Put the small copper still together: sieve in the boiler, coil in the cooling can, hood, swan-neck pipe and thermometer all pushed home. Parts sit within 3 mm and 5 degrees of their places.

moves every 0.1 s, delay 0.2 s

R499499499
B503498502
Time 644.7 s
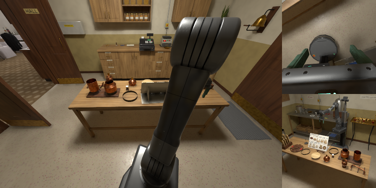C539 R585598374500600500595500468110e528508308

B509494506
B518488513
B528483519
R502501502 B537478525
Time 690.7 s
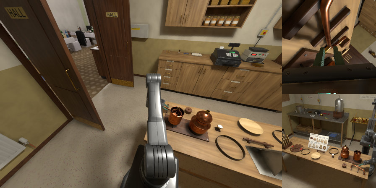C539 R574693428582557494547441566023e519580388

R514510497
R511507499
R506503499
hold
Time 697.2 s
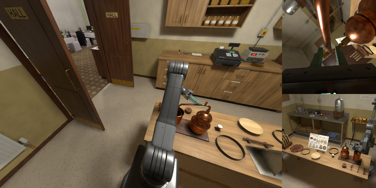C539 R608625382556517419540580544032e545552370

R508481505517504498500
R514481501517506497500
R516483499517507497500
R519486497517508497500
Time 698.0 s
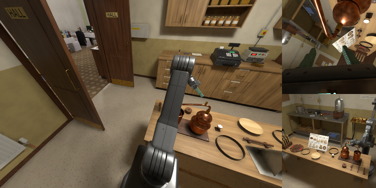C539 R616612387546550426554550567070e547541360

R528499492515511497500
R528503491514511497500
R529507492514511497500
R529510491514512497500
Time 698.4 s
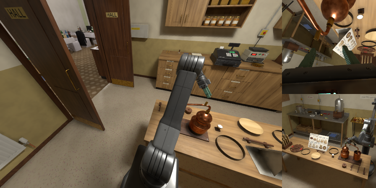C539 R627611384537565433567532567070e554540356

R529513491514513498500
R529517491514513498500
R529519491514513498500
R528522492513513498500
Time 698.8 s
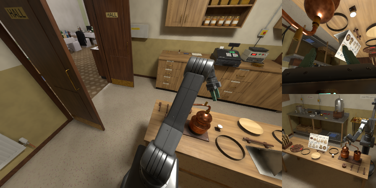C539 R640615381528577442579516559070e563542353

R527524492513513498500
R526527492513514498500
R525529492512514498500
R524531494512514499500
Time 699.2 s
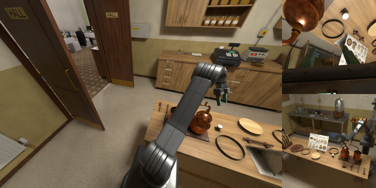C539 R653625378519586453590503544070e572547350

R523532495512514499500
R522534494512515499500
R520536494512515500500
R519536495512515500500
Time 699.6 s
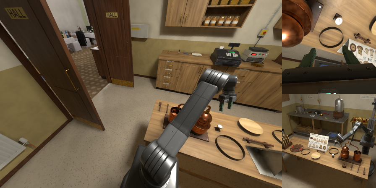C539 R664639375512593466597496523070e582555348

R518537496511515500500
R516538497511515500500
R515539497511515500500
R513539497510515500500
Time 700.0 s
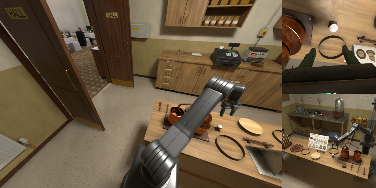C539 R672655373506598480600494499070e592565345

R511538498509515501500
R507533500508512501500
R504525499507509501500
R501513499504505501500
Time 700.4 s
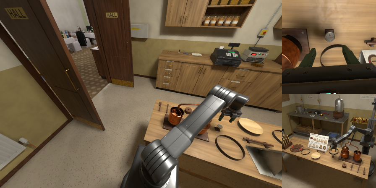C539 R679672373501600494597497476070e599576343

hold
hold
hold
hold
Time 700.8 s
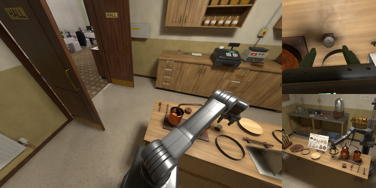C539 R680680372500600500595500468070e602581342

hold
R498498500
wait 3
R499510500
R499520501
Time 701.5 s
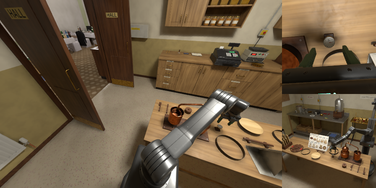C539 R680679373500600500595500468070e602580342

R499525501
R500522500500500499500
R499520499
R498518499500500499460
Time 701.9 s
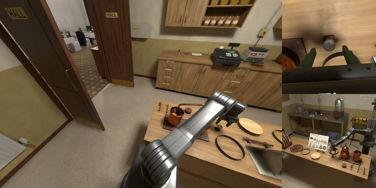C539 R680687373500600500595500468070e603586343

R499515500500500500460
R499511500500500500460
R499504499501500500460
R498500499501500500461
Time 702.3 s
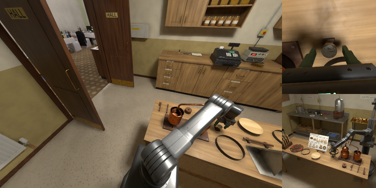C539 R680695373500600500595500468060e604591344

hold
hold
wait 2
R499487500
R499472500
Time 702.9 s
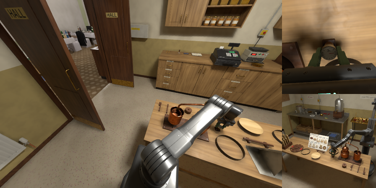C539 R680696373500600500595500468039e604592344

R496460499
R493457499
R487453500
R480449501
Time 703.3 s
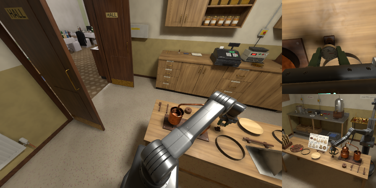C539 R679684373500600501595500468039e603584343

R475447501
R472448500
R471450500
R469450501
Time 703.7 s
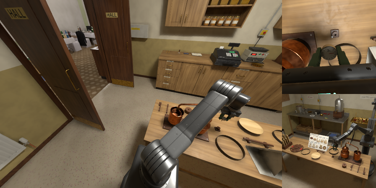C539 R671663373501600501595500468039e595565341

R468451501
R468451501
R467452501
R465453501
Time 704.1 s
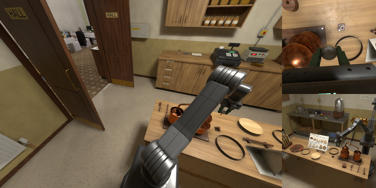C539 R658642374501600501595500468039e583546337

R464454501
R464455501
R463456501
R461457501
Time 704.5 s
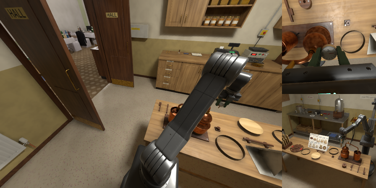C539 R644622375501600500595500468039e570532332

R459459501
R458465501
R464481501
R473496501
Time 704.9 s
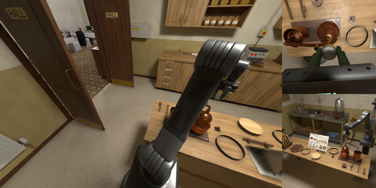C539 R627605375501600500595500468039e555521325

R486502500
R495501500
hold
hold
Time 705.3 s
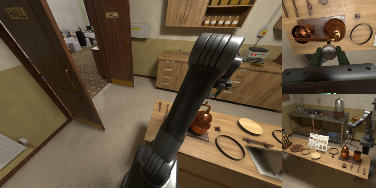C539 R618602376500600500595500468039e548516322

R499507499499500500500
R498514499
R498516500
R499514499
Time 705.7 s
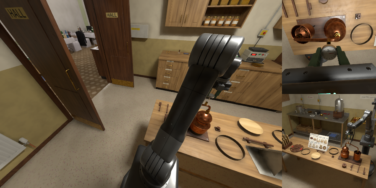C539 R618605376500600499595500468039e548516322

R499512499
R499511499
R499511499
R499512499
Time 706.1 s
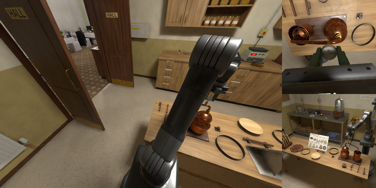C539 R618611376500600499595500468039e549518324

R499511499
R499509499
R498504499
hold
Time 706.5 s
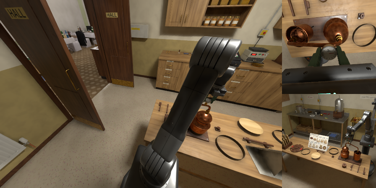C539 R618616376500600499595500468039e551519326

hold
R499502499499500500519
R499500499499500500524
hold
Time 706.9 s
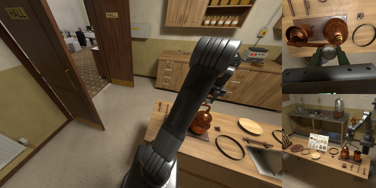C539 R618616376500600499595499468039e551519326

hold
hold
hold
hold
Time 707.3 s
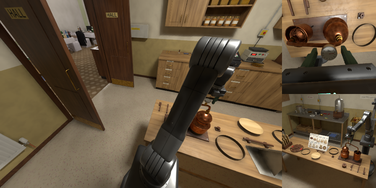C539 R618617376500600499595499468063e551519326

R499496500
R499483500
R498468499
R498458498
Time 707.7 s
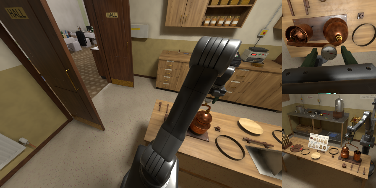C539 R618615376500600498595499468063e551519326

R499456499
R499460500
R499467500
R499480499
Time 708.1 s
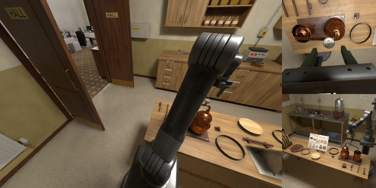C539 R618598376500600499595499468063e547516322

hold
hold
hold
hold
hold
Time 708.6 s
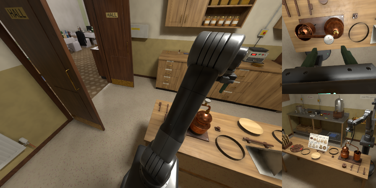C539 R618591376500600499595499468063e546515321

R499500499
hold
hold
hold
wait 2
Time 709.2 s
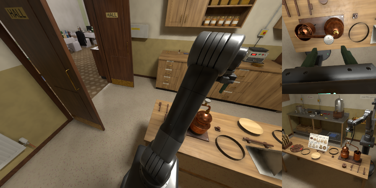C539 R618592376500600498595499468063e546515321

hold
hold
hold
hold
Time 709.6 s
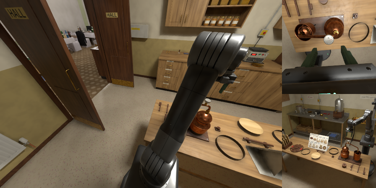C539 R618592376500600498595499468063e546515321

hold
hold
hold
hold
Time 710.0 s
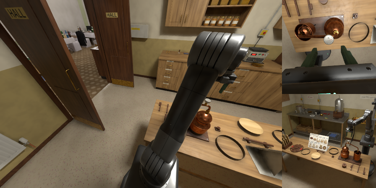C539 R618592376500600498595499468063e546515321

done
